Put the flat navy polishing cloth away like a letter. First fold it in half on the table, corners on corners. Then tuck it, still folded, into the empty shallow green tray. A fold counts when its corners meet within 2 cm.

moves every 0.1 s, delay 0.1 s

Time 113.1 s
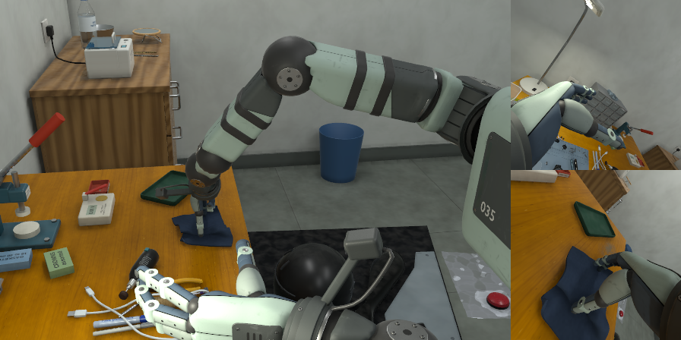C526 R471654499500600500494500600081t513491604i522586606m505584607r492534555e514553450 L484573351456497590590497544080t513510603i518411604m503411605r489410602e567537283

Rt499503501m500504499
Rt499508504
Rm500502500
Rt500505502m500500501
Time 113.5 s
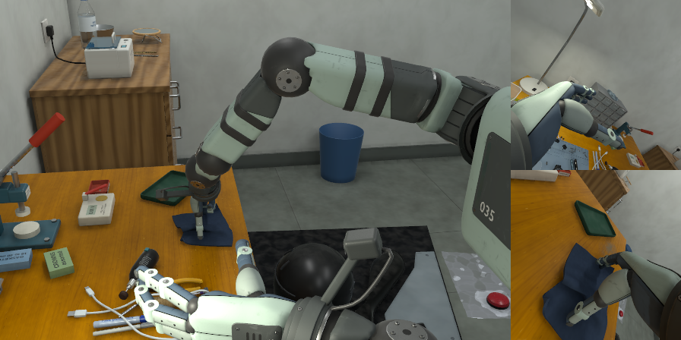C526 R471654499500600500494500600081t513485601i520589604m505591605r492534556e514553450 L484573351456497590590497544080t513510603i518411604m503411605r489410602e568537283

R501500500m500499501
hold
Rm500498500
hold
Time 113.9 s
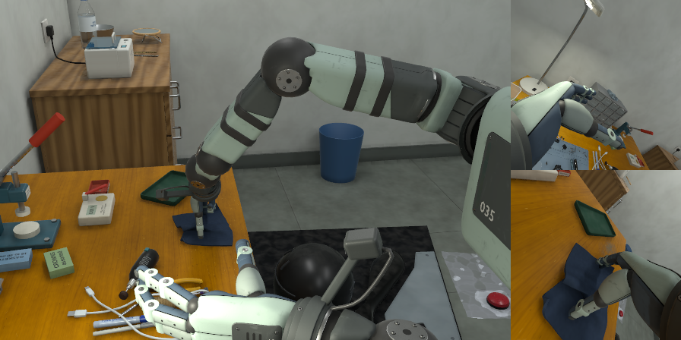C526 R471654499500600500494500600081t513490603i520590604m505590605r492534556e514553450 L484573351456497590590497544080t513510603i518411604m503411605r489410602e567537283

R501500499
Rm500499500
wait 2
Ri499499500
hold
R501500499
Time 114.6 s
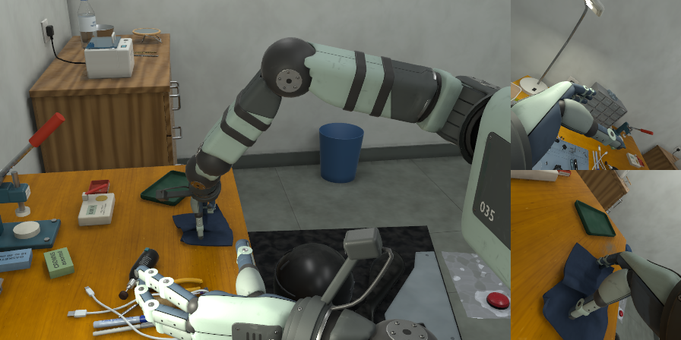C526 R471654499500600500494500600081t513490603i520589604m505589605r492534556e514553450 L484573351456497590590497544080t513510603i518411604m503411605r489410602e567537283

hold
hold
Ri500499501
hold
R501497500i501499501
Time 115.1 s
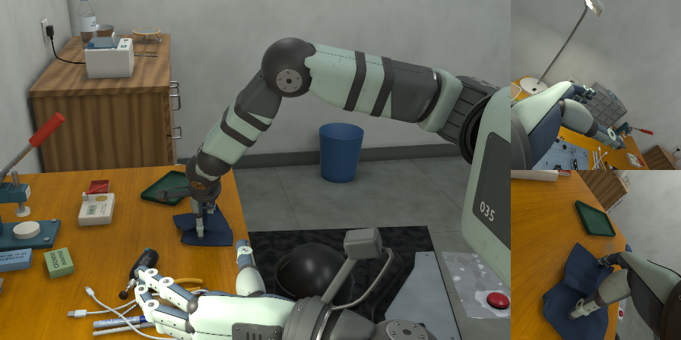C526 R471654499500600500494500600081t513490603i519589604m505589605r492534556e514553450 L484573351456497590590497544080t513510603i518411604m503411605r489410602e567537283

R501493500
R501489500
R502486499i500501500
R501484498m500501500
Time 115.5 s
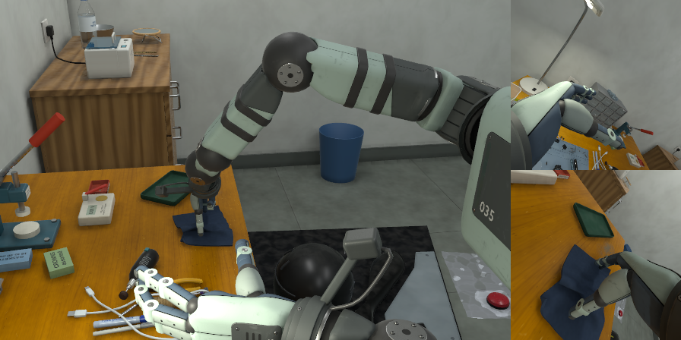C526 R471651498500600500494500600081t513490603i520587605m505589605r492534556e514551450 L484573351456497590590497544080t513510603i518411604m503411605r489410602e567537283

R501484498
R501486499
R501490499
R501494499
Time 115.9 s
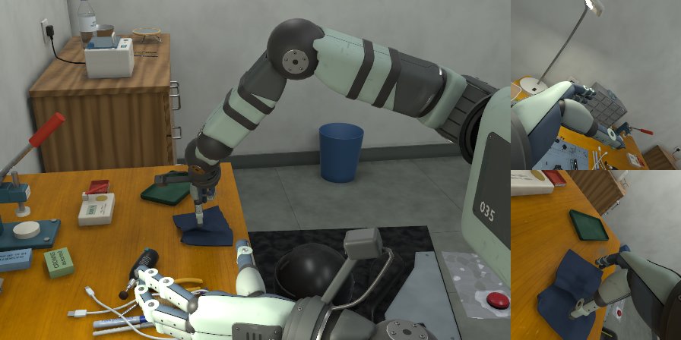C526 R471645498500600500494500600081t513490603i520589604m505590605r492534556e516546449 L484573351456497590590497544080t513510603i518411604m503411605r489410602e567537283

hold
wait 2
R500500500t500503501i500494501m500496500
R499501499500499500500t500506501i500491501m500493500
R499502498t500510501i500489501m500490500
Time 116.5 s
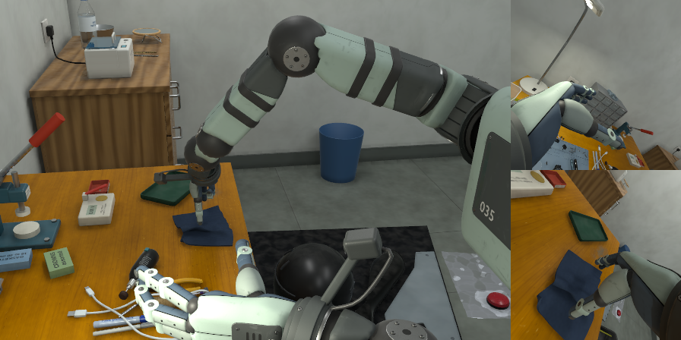C526 R471644497500600500494500600081t513490603i520588605m505589605r492534556e516545449 L484573351456497590590497544080t513510603i518411604m503411605r489410602e567537283

R498503497500498500500t500511500i500489500m500489500
R498503497t499511500i500489500m500489500
R498503497500498501500t499510500i500496500m500490500
R498502498500498501500t500505500i500496500m500495500
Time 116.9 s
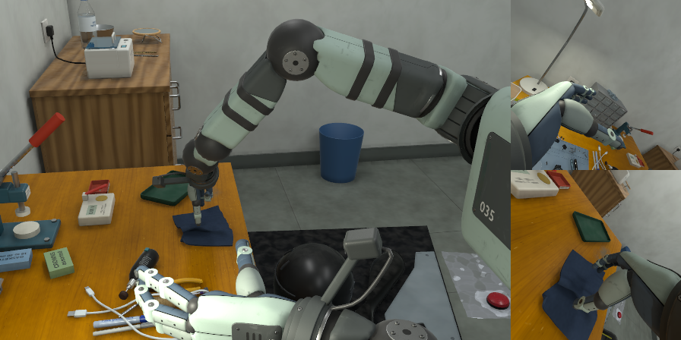C526 R470646496500600500491500600060t513502604i520573606m505577605r492534556e516546448 L484573351456497590590497544080t513510603i518411604m503411605r489410602e567537283

R498502498500498500500i500499500m500499500
R498503497500498500500t500503500i500497500m500499500r500500499
R498503497t500501500i500499500r500499500
R497502497500498500500t500502500r500500499
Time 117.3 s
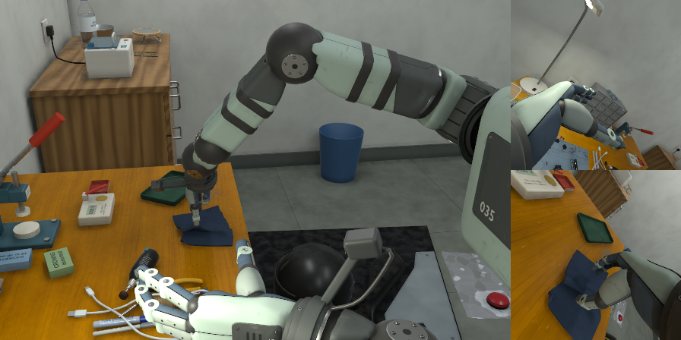C526 R469647495500600500489500599051t513508605i520570606m505572605r492534556e515547448 L484573351456497590590497544080t513510603i518411604m503411605r489410602e567537283

R498502498500498500500t500503500i500498500m500498500r500500499
R498503498500498500500t500501500i500500499m500499500r499500500
R498503498t500499500i500501500r500500501
R498503497500498500500t500499500i500501500
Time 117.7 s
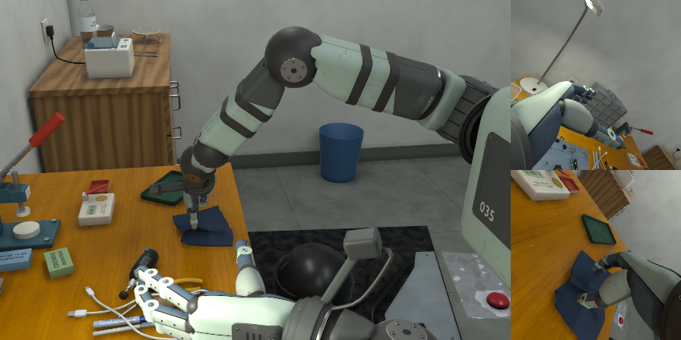C526 R467649494500600500486500599046t513510605i520568605m505570605r492534555e515549447 L484573351456497590590497544080t513510603i518411604m503411605r489410602e567537283

R498502497t500499500
R499503498
R500504499500499500500
R500504500
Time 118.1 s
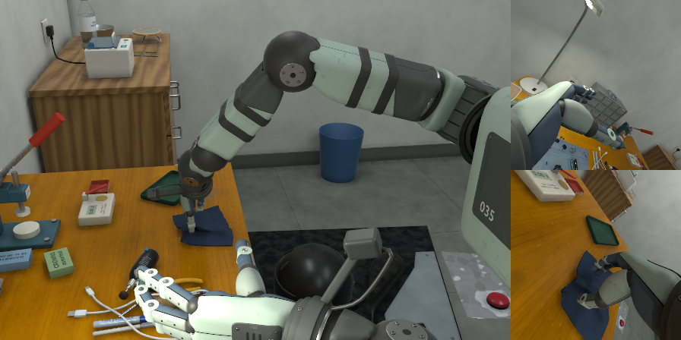C526 R466650493500600500484500599048t513509605i520570605m505570605r492534556e515550446 L484573351456497590590497544080t513510603i518411604m503411605r489410602e567537283

R500504500
R501505500
R501505500
R501505500
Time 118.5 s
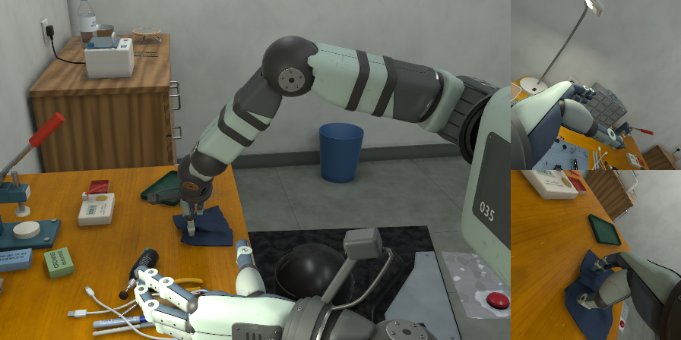C526 R466652493500600500483500599048t513509605i520570605m505570605r492534556e514552446 L484573351456497590590497544080t513510603i518411604m503411605r489410602e568537283

R501504500
R501503501
hold
hold
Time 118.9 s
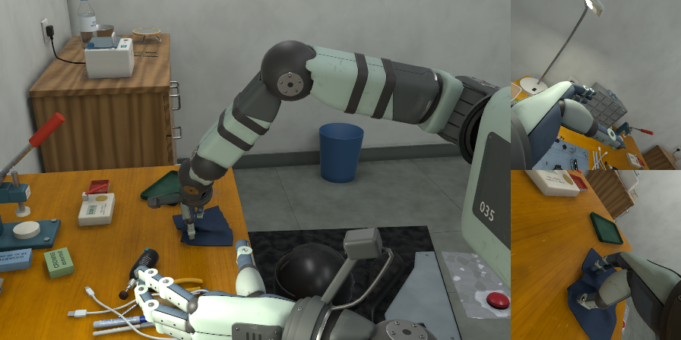C526 R466654493500600500483500599048t512509604i520569605m505570605r492534556e514554447 L484573351456497590590497544080t513510603i518411604m503411605r489410602e568537283

R501501500
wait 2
Rt500496500i500504500m500503500
Rt500492500i500507500m500507500
Rt500487500i500510500m500510500
Rt501483499i500511500m500511500
Rt501481496i500511499m500511500
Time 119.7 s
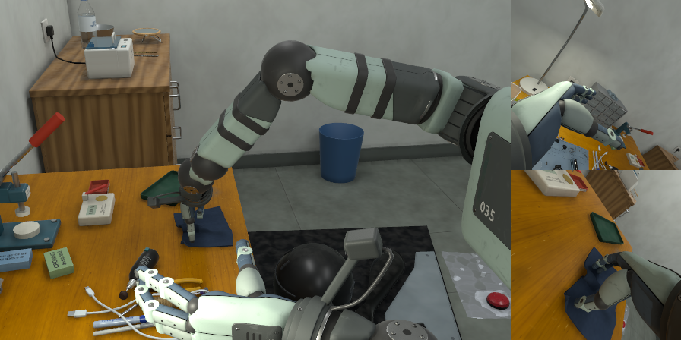C526 R466654493500600500483500599065t512500605i520577606m505578605r492534556e514554447 L484573351456497590590497544080t513510603i518411604m503411605r489410602e567537283

R501501500t501483494m500510500
Rt500488495i500507499
Rt500499500i500505499m500505500
Rt499506503i500502500m500503500
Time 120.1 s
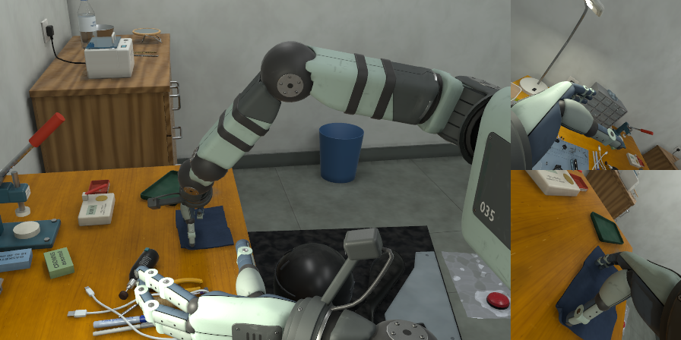C526 R466654493500600500483500599081t513481600i520588604m505588605r492534556e514554447 L484573351456497590590497544080t513510603i518411604m503411605r489410602e567537283

hold
Rt500506502m500502499
Rt500503501m500501500
hold
Rt500502501m500499500
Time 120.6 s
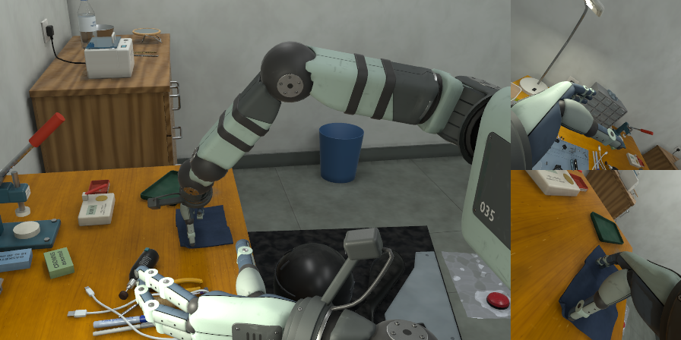C526 R466654493500600500483500599081t513488603i520589604m505591605r492534556e514554447 L484573351456497590590497544080t513510603i518411604m503411605r489410602e568537283

hold
hold
Rm500499500
hold
hold
R501501500
hold
Rt500502501
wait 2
R501499501
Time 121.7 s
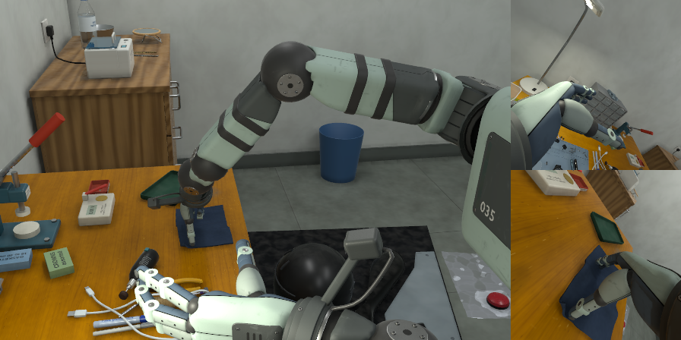C526 R466654493500600500483500599081t513489603i520589604m505590605r492534556e514554447 L484573351456497590590497544080t513510603i518411604m503411605r489410602e567537283

R501496501
R502493501
R502489500t500501500
R503487500t500499500
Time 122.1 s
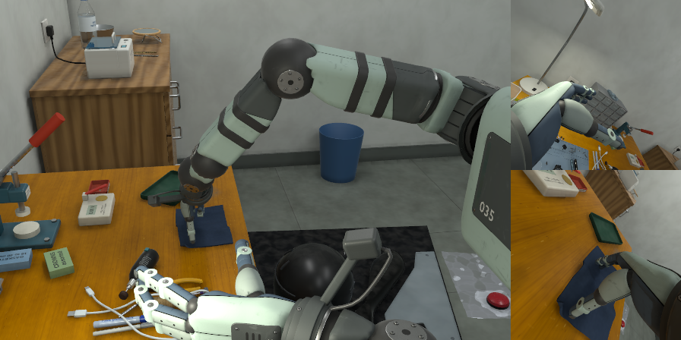C526 R466653493500600500483500599081t513491604i520589604m505590605r492534556e514553447 L484573351456497590590497544080t513510603i518411604m503411605r489410602e567537283

R506488500
R508489501
R508488501
R508489501
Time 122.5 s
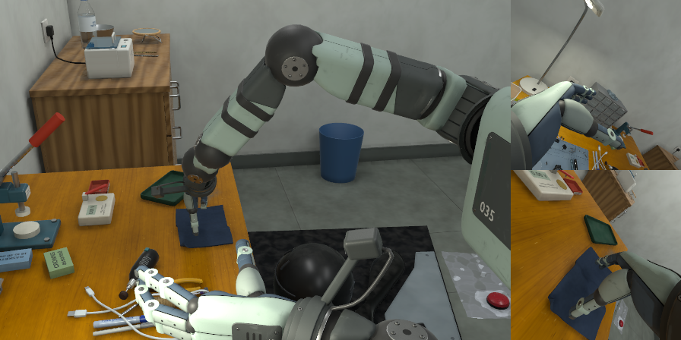C526 R468648493500600500483500599081t513490603i520589604m505590605r492534556e515548446 L484573351456497590590497544080t513510603i518411604m503411605r489410602e568537283

R507491501
R505494501
hold
hold
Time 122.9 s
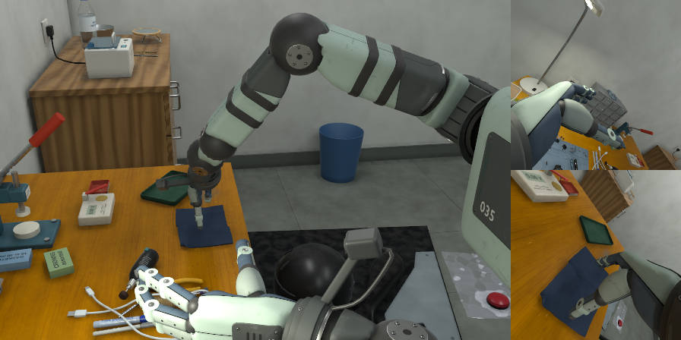C526 R470644493500600500483500599081t513490603i520589604m505590605r492534556e517543447 L484573351456497590590497544080t513510603i518411604m503411605r489410602e567537283

hold
Rt500505501i500497501m500496500
R502500501t500508501i500493501m500492500
R502501503t500511501i500490501m500490500
R502502504t500510500i500490500m500489500
R502502503t500507500i500490499m500489500
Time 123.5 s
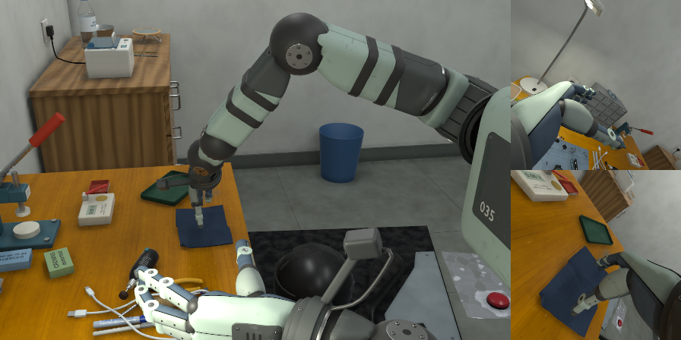C526 R471645493500600500483500599074t513496604i520582606m505583605r492534556e517544447 L484573351456497590590497544080t513510603i518411604m503411605r489410602e567537283

R502502503i500490500m500488500
R502502503t500503498i500489500m500488500e498504498
R501502503t500506499i500489500m500488500
R501502503500499501500t500510500i500490500m500493500
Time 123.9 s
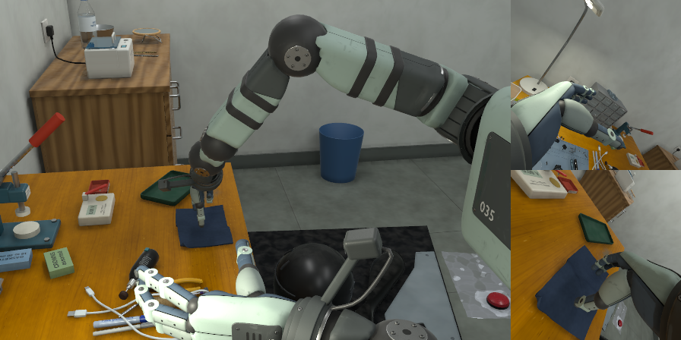C526 R471646495500600500483500599053t513504604i520570605m505569605r492534556e516544447 L484573351456497590590497544080t513510603i518411604m503411605r489410602e567537283

R502502504t500511500i500495500m500495500
R503502504t500504500i500499500m501500500
R502502503t500503500i500499500m500497500r500500499
R502502503t499500500m500499500r499500500
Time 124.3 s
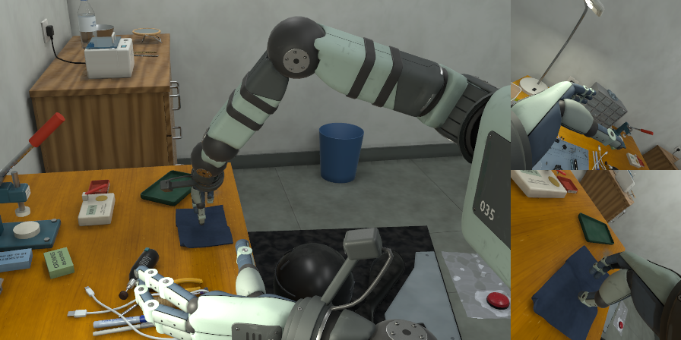C526 R471647496500600500482500598034t513514604i520561605m505561605r492534556e516545448 L484573351456497590590497544080t513510603i518411604m503411605r489410602e567537283

R502502503t500504500i500498500m500498500r499500500
R502502503t500505500r500500501
R502502503t500502500m500499500r501500500
R502502503t500503500i500498500m500498500r501500498
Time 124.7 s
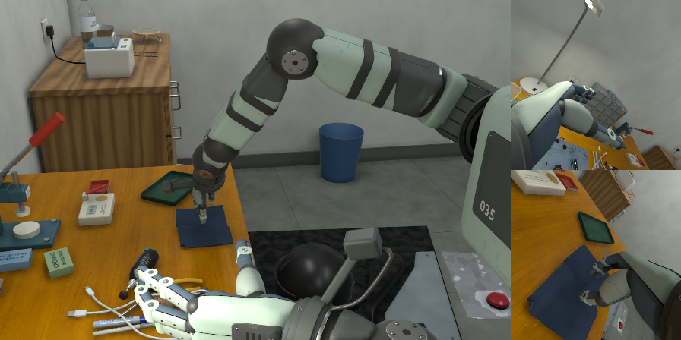C526 R472648497500600500482500598030t513517604i520560605m505559605r491534556e516546449 L484573351456497590590497544080t513510603i518411604m503411605r489410602e567537283

R502502503i500499500m500500501r500500499
R501502504500499500500t500504500i500498500m500499500
R501502504t500501500i500501500m500501500r500500501
R502502503
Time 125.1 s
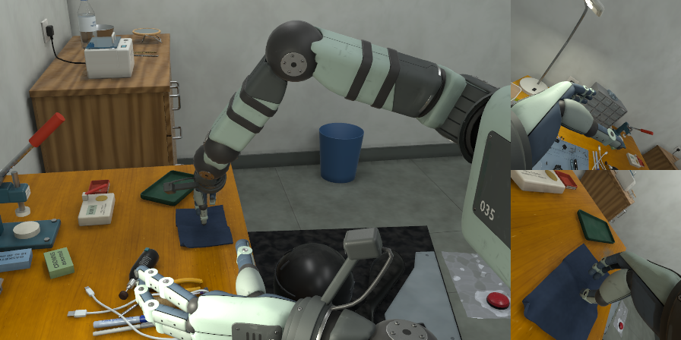C526 R472649499500600500482500598026t513519604i520558605m505559606r492534555e516547450 L484573351456497590590497544080t513510603i518411604m503411605r489410602e567537283

R502501502
R502502502
R501503502
R501504501
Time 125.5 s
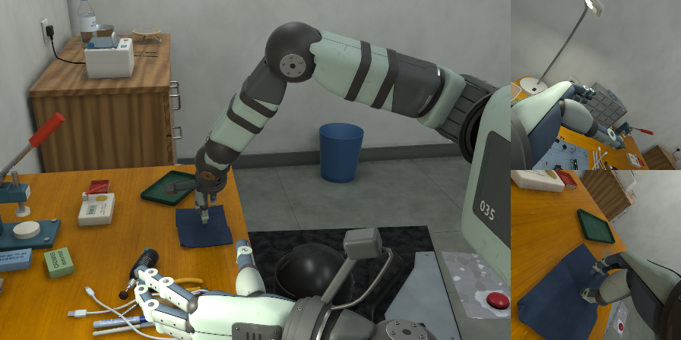C526 R472650500500600500482500598027t513520604i520559605m505559605r492534555e515548450 L484573351456497590590497544080t513510603i518411604m503411605r489410602e567537283

R501504500
R501503500
R501503500
R501504500
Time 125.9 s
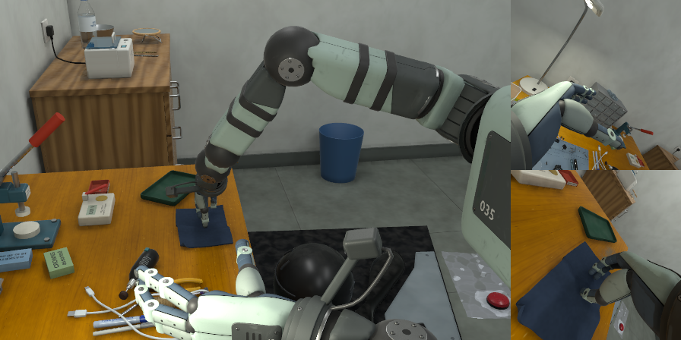C526 R472652500500600500482500598027t513520604i520559605m505559605r492534555e515549451 L484573351456497590590497544080t513510603i518411604m503411605r489410602e567537283

R501504500
R501503500
R501502500
hold
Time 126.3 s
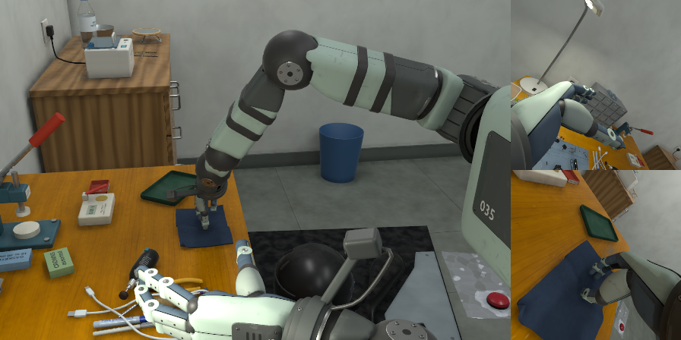C526 R472654500500600500482500598027t513520604i520559605m505559605r492534555e514551451 L484573351456497590590497544080t513510603i518411604m503411605r489410602e567537283

hold
R501500502t500503500i500497500m500497500
R500501503t500504500i500495500m500495500
R500501503
R501501503t500504500i500495500m500495500
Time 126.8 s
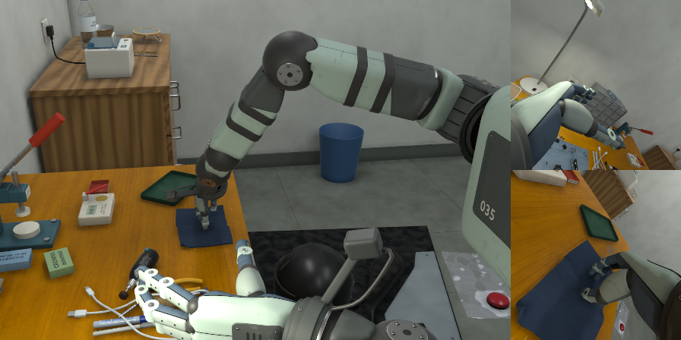C526 R472654501500600500482500598023t513521604i520557605m505557605r492534555e514551451 L484573351456497590590497544080t513510603i518411604m503411605r489410602e567537283

R501501503t500504500i500495500m500495500
R500501503t500504500i500495500m500495500
R500501504t500504500i500495500m500495500
Rt500504500i500495500m500495500
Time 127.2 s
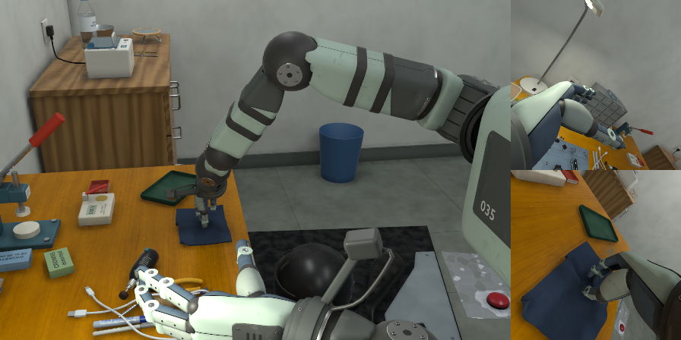C526 R472654502500600500482500598013t513525604i520551605m505551605r492534555e514551452 L484573351456497590590497544080t513510603i518411604m503411605r489410602e567537283

R501501503t500505500i500495500m500495500
R501501503t500505500i500494500m500495500
R501501504t500506500i500494500m500495500
R501501503t500503500i500493499m500495500
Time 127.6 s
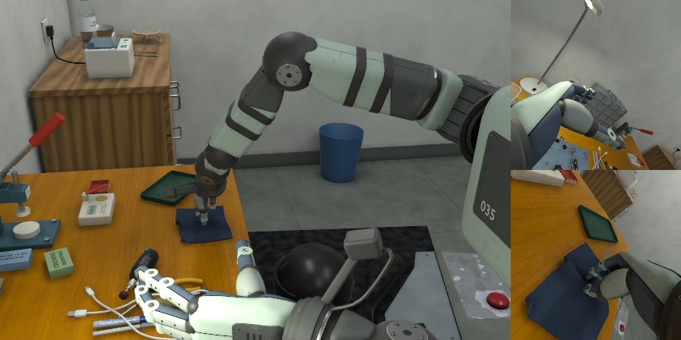C526 R472654503499600500482500598006t513527605i520546606m505546605r492534555e514552452 L484573351456497590590497544080t513510603i518411604m503411605r489410602e567537283

R501501502t500502499i499494498m500494499
R501502502t500506499i499496499m500498499
Rt500510498i498496499m499498498r500500499
Rr500500498
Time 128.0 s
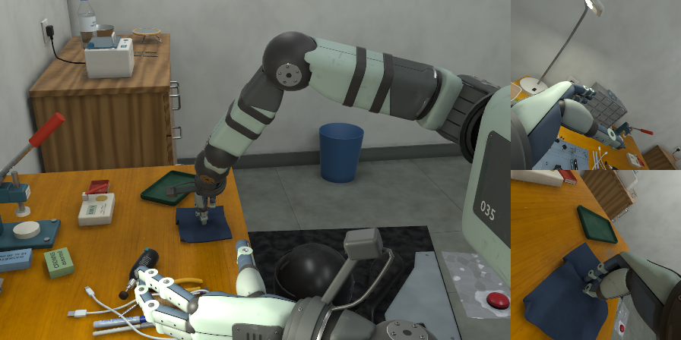C526 R472654504499600500482500598003t513526606i521542605m506542606r492534555e514552453 L484573351456497590590497544080t513510603i518411604m503411605r489410602e567537283

hold
Rm500497499r500500498
hold
Rr500501498
R501501500
R501499500
R501495500
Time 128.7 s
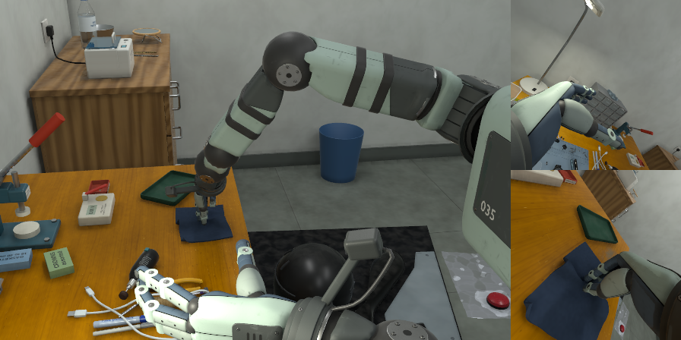C526 R472654504500600500482500598002t512528606i520542606m506543606r492535552e514552453 L484573351456497590590497544080t513510603i518411604m503411605r489410602e567537283

R501490500
R501486499
R502485499
R501486499
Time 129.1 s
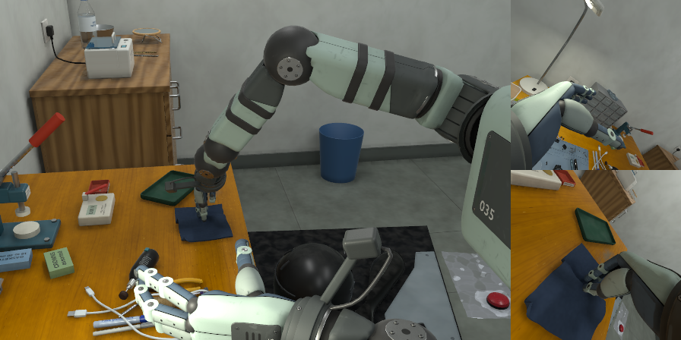C526 R472651504500600500482500598002t512529606i520542606m506544606r492535551e515549453 L484573351456497590590497544080t513510603i518411604m503411605r489410602e567537283

R501489500
R501492500
R501495500
hold
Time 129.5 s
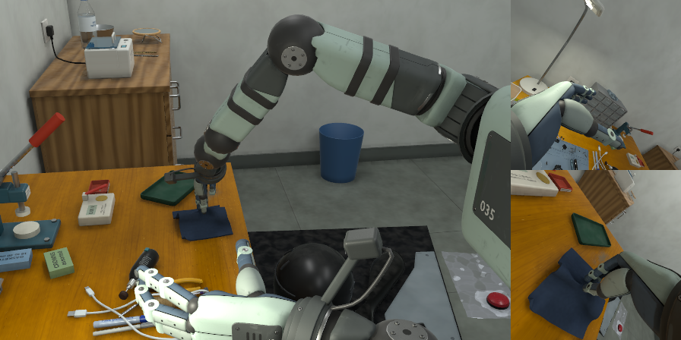C526 R472646503500600500482500598002t512529606i520542606m506544606r492535551e516545452 L484573351456497590590497544080t513510603i518411604m503411605r489410602e567537283

hold
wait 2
R501497498
R501493496499500500500
R500488493498500499500
